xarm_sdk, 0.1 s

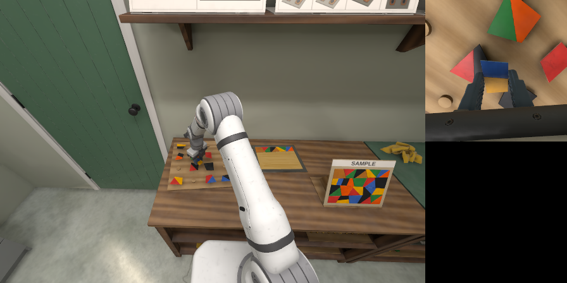R 601 255 833, 2 0 -100, 78 -63 1, 32. Base. Camera 6 153 1568, 72 2 -70, 3 -100 0
arm.set_servo_cartesian([600.6, 254.7, 832.8, 179.4, -0.8, 51.1])
arm.set_gripper_position(251)
base.move(0.0, 0.0, 0.0)

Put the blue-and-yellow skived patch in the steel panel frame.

arm.set_servo_cartesian([616.4, 190.3, 832.8, 179.5, -1.5, 27.7])
arm.set_gripper_position(221)
